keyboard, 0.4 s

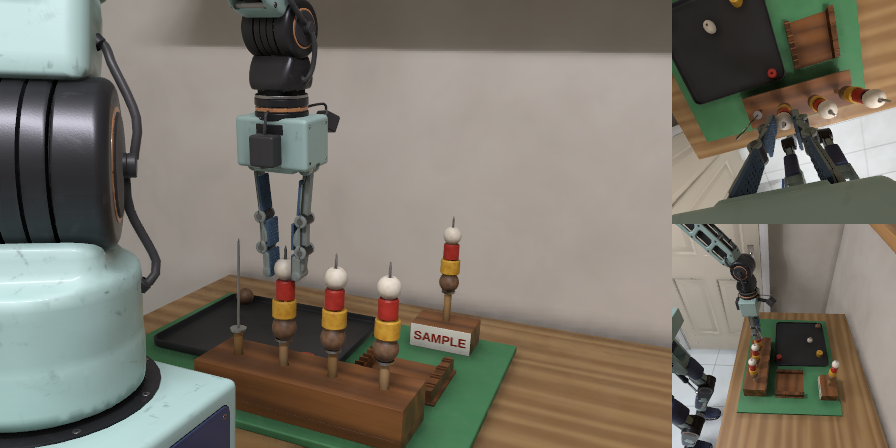R -56 228 804, 3 100 7, 91 0 -42, 27. Base. Camera 1256, 1 22 98, 100 -3 0

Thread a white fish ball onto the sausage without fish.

> f2 z16
